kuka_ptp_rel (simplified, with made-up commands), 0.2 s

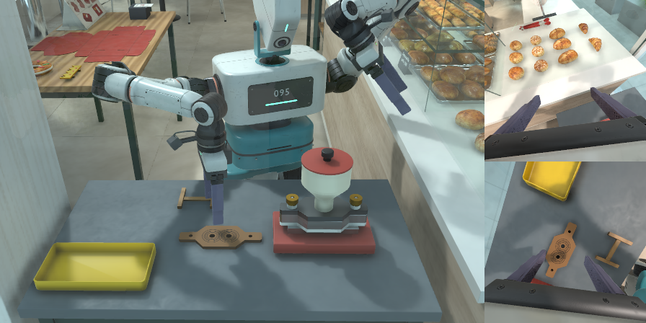R joints 134 51 -123 103 -65 89 -43, 437 -287 93, 0 -2 -100, -100 7 0, 98. L joints 153 20 -115 97 -68 110 -64, 423 214 297, 32 55 -77, 87 -50 0, 128. Torso joints 192. Base. Camera 1354 -480 788, -82 24 -52, 30 95 -3

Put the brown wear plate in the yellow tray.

R: PTP_REL {A1 -0.68, A2 -1.00, A3 -0.18, A4 -1.81, A5 0.72, A6 -1.03, A7 6.43}
